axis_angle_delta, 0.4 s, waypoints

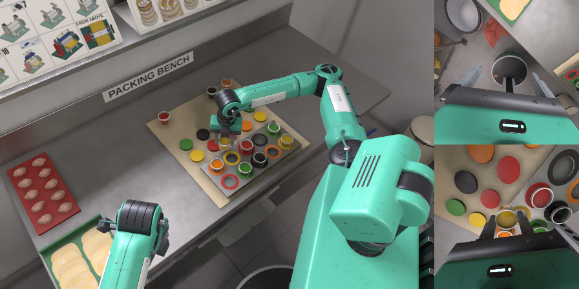R 476 -395 89, 1 0 -100, -96 -27 -1, 48. L 482 135 261, 0 0 -100, 0 -100 0, 110. Base. Camera 261 348 1083, 19 -57 -80, -94 -35 3

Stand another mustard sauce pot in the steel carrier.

right position: -4.1 2.3 -1.1; rotation: 0.66 0.75 -0.04 0.5; gripper: 4.1
left position: 0.0 0.0 0.0
base: 0.0 0.0 0.0
